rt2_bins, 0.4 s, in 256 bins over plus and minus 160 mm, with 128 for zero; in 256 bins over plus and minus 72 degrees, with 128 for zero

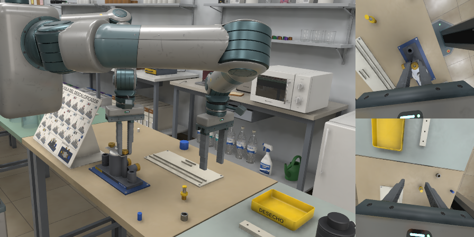R 497 -378 151, 0 0 -100, -100 0 0, 70. L 361 -77 127, 0 1 -100, -95 30 0, 24. Base. Camera -276 -1027 590, 66 70 -28, 74 -67 5

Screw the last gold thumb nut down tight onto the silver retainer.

0 128 128 128 128 128 128 115 129 128 129 129 128 178 177 128 128 128
